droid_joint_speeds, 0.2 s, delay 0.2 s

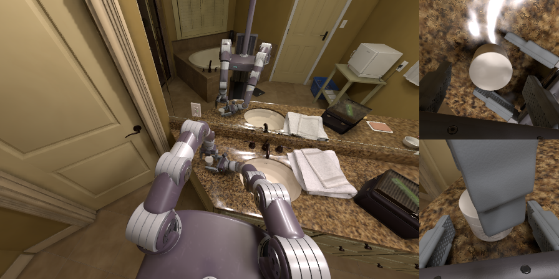R joints -14 100 24 20 -81 -58 -142, 549 122 886, 20 91 -35, 98 -22 0, 94. L joints -6 71 5 70 0 34 -169, 553 135 940, 0 0 -100, 8 -100 0, 92. Torso joints 889. Camera 21 17 1762, 64 14 -76, 21 -98 0

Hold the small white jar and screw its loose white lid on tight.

[0.30, -0.87, 0.72, 0.45, -0.11, -0.19, -0.31, 0.00, 0.09, -0.66, 0.22, 0.73, 0.02, -0.43, 0.73, 0.00, -0.001]
